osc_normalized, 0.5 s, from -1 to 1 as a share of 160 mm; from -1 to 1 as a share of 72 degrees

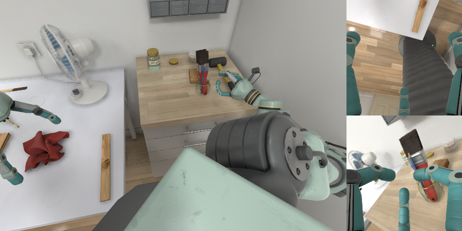R 254 -695 167, 97 -25 4, -8 -46 -88, 32, tips 0 -24 133, 21 12 133, -21 12 133. L 451 -41 306, 0 0 -100, 0 -100 0, 142, tips 0 82 147, 71 -41 147, -71 -41 147. Camera 68 -67 629, 37 -54 -76, -82 -57 0

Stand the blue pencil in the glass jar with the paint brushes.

done
